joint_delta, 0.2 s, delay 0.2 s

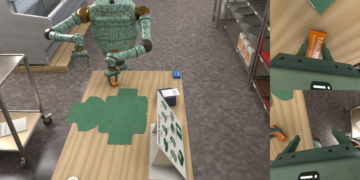R joints 62 60 -69 134 86 -105 102, 414 -238 137, 34 1 -94, 1 -100 0, 110. L joints 67 11 -85 81 93 -102 136, 456 11 12, 0 0 -100, 55 -84 0, 43. Torso joints 334. Base. Camera 2179 317 1176, -81 -7 -58, -5 100 -4

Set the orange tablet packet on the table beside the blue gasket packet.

R500500500500501500500500 L537510505540553460540490 B500500500
